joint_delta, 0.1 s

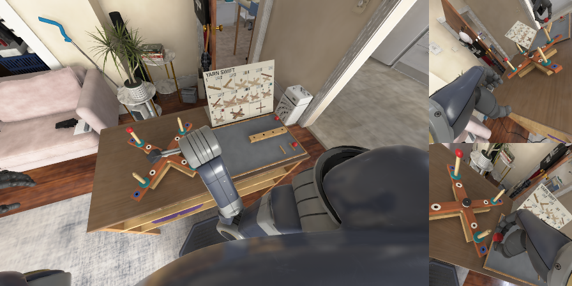R joints -66 27 26 126 -40 -114 15, 366 -36 221, -1 0 -100, 100 -6 -1, 18, tips 15 29 124, 24 61 125, 6 61 125, -10 42 56, -22 42 51. L joints 97 64 -63 73 117 -94 -75, 382 473 244, 26 -31 -91, -58 70 -41, 56, tips 15 -11 125, 21 -82 126, 4 -82 125, -13 -83 122, -27 -84 109. Torso joints 672. Base. Head -19 56. Camera 99 -20 669, 53 -18 -83, -32 -95 0

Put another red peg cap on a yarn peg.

R396591554415432541493485t501516495i499492497m500493497r500499501l500500500 Lt500500500i500500500r500500500l500500500 B500500500 E500500
